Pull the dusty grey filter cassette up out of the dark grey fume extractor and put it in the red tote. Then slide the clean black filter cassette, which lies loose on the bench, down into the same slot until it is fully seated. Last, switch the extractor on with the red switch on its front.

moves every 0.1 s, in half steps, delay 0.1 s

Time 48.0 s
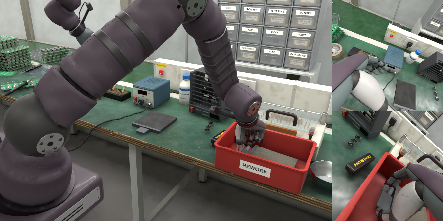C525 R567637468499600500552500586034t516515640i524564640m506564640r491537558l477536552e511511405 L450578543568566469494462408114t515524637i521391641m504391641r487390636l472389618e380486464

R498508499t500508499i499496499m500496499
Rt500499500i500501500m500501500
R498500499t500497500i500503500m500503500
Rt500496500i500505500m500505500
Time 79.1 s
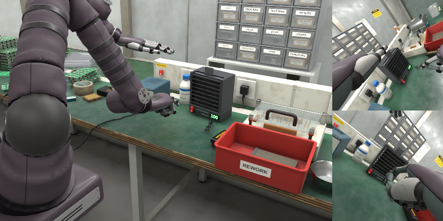C525 R505626507536587534563450560000t534589605i530618640m506531567r491529561l479530556e437509445 L481589544534594504407534489031t561381582i527341610m504330616r482339611l459367601e380502488

hold
hold
hold
hold
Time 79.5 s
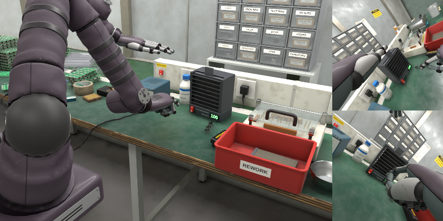C525 R505626507536587534563450560000t534589605i530618640m506531567r491529561l479530556e437509445 L481589544534594504407534489031t561381582i527341610m504330616r482339611l459367601e380502488

hold
hold
hold
hold
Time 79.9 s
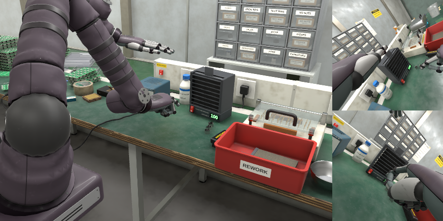C525 R505626507536587534563450560000t534589605i530618640m506531567r491529561l479530556e437509445 L481589544534594504407534489031t561381582i527341610m504330616r482339611l459367601e380502488

hold
hold
hold
hold
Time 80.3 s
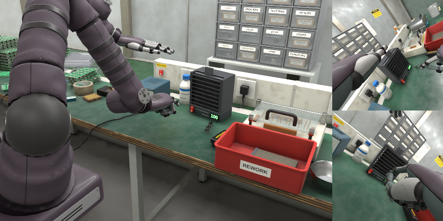C525 R505626507536587534563450560000t534589605i530618640m506531567r491529561l479530556e437509445 L481589544534594504407534489031t561381582i527341610m504330616r482339611l459367601e380502488

hold
hold
hold
hold
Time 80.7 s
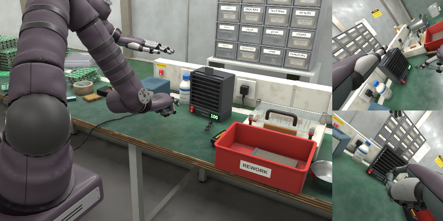C525 R505626507536587534563450560000t534589605i530618640m506531567r491529561l479530556e437509445 L481589544534594504407534489031t561381582i527341610m504330616r482339611l459367601e380502488

hold
hold
hold
hold
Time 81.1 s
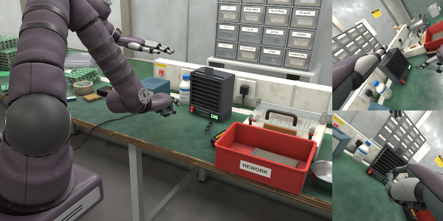C525 R505626507536587534563450560000t534589605i530618640m506531567r491529561l479530556e437509445 L481589544534594504407534489031t561381582i527341610m504330616r482339611l459367601e380502488

hold
hold
hold
hold
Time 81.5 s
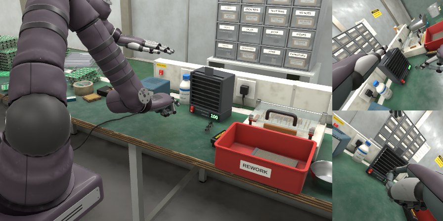C525 R505626507536587534563450560000t534589605i530618640m506531567r491529561l479530556e437509445 L481589544534594504407534489031t561381582i527341610m504330616r482339611l459367601e380502488

hold
hold
hold
hold
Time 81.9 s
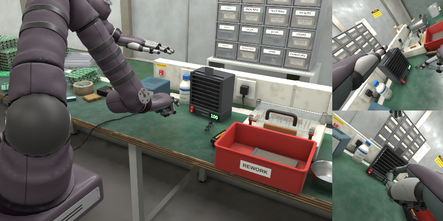C525 R505626507536587534563450560000t534589605i530618640m506531567r491529561l479530556e437509445 L481589544534594504407534489031t561381582i527341610m504330616r482339611l459367601e380502488

hold
hold
hold
hold
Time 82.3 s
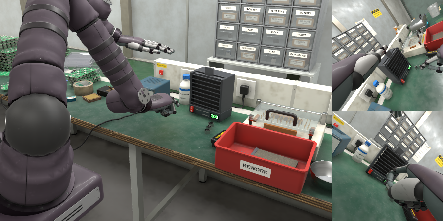C525 R505626507536587534563450560000t534589605i530618640m506531567r491529561l479530556e437509445 L481589544534594504407534489031t561381582i527341610m504330616r482339611l459367601e380502488

hold
hold
hold
hold
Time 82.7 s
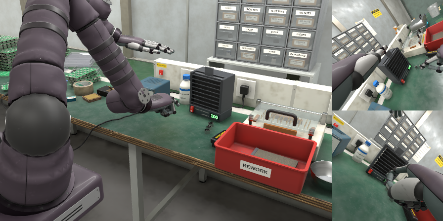C525 R505626507536587534563450560000t534589605i530618640m506531567r491529561l479530556e437509445 L481589544534594504407534489031t561381582i527341610m504330616r482339611l459367601e380502488

hold
hold
hold
hold
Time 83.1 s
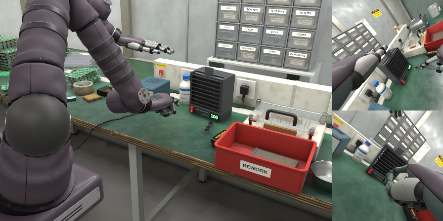C525 R505626507536587534563450560000t534589605i530618640m506531567r491529561l479530556e437509445 L481589544534594504407534489031t561381582i527341610m504330616r482339611l459367601e380502488

hold
hold
hold
hold
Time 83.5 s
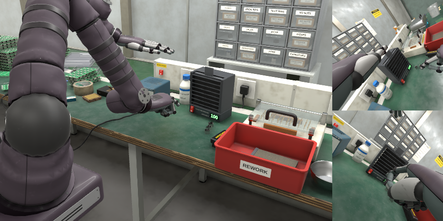C525 R505626507536587534563450560000t534589605i530618640m506531567r491529561l479530556e437509445 L481589544534594504407534489031t561381582i527341610m504330616r482339611l459367601e380502488

hold
hold
hold
hold
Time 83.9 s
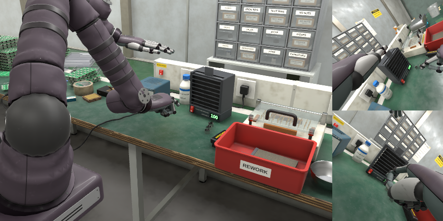C525 R505626507536587534563450560000t534589605i530618640m506531567r491529561l479530556e437509445 L481589544534594504407534489031t561381582i527341610m504330616r482339611l459367601e380502488

hold
hold
hold
hold
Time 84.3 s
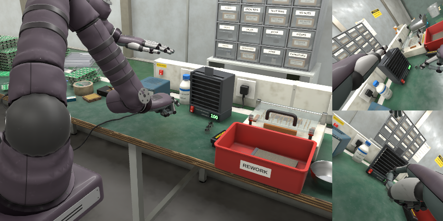C525 R505626507536587534563450560000t534589605i530618640m506531567r491529561l479530556e437509445 L481589544534594504407534489031t561381582i527341610m504330616r482339611l459367601e380502488

hold
hold
hold
hold
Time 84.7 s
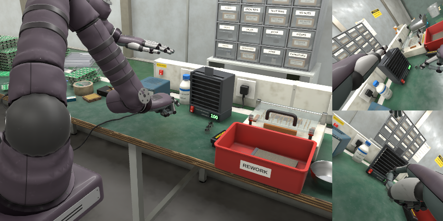C525 R505626507536587534563450560000t534589605i530618640m506531567r491529561l479530556e437509445 L481589544534594504407534489031t561381582i527341610m504330616r482339611l459367601e380502488

hold
hold
hold
hold
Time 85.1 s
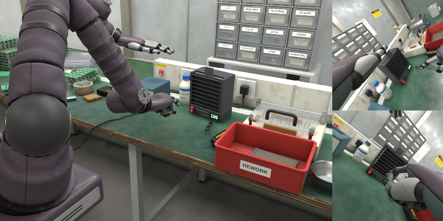C525 R505626507536587534563450560000t534589605i530618640m506531567r491529561l479530556e437509445 L481589544534594504407534489031t561381582i527341610m504330616r482339611l459367601e380502488

done
